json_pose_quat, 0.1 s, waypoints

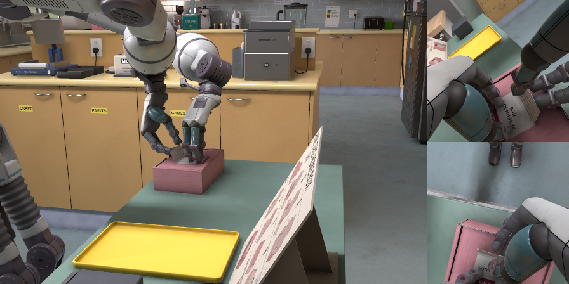R 514 40 888, 69 -46 -55, -55 15 -82, 14, tips 21 41 153, 30 75 154, 6 75 154. L 586 21 867, 1 1 -100, 18 98 1, 28, tips 22 -33 153, 30 -79 153, 6 -83 154. Base. Camera 820 -1329 1269, -13 96 -26, 99 13 -2
{"right": {"position": [0.514, 0.040, 0.888], "rotation": [0.185, -0.485, 0.736, -0.434], "gripper": 0.014, "thumb": [0.021, 0.041, 0.153], "index": [0.030, 0.075, 0.154], "middle": [0.006, 0.075, 0.154]}, "left": {"position": [0.586, 0.021, 0.867], "rotation": [0.003, 0.089, 0.996, 0.004], "gripper": 0.028, "thumb": [0.022, -0.033, 0.153], "index": [0.030, -0.079, 0.153], "middle": [0.006, -0.083, 0.154]}, "base": [0.000, 0.000, 0.000]}

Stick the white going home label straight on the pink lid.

{"right": {"position": [0.515, 0.040, 0.888], "gripper": 0.015, "thumb": [0.021, 0.040, 0.153], "middle": [0.005, 0.075, 0.154]}, "left": {"position": [0.586, 0.020, 0.860], "rotation": [-0.001, 0.087, 0.996, 0.000], "gripper": 0.012, "thumb": [0.022, -0.040, 0.152], "index": [0.030, -0.078, 0.153]}, "base": [0.000, 0.000, -0.001]}
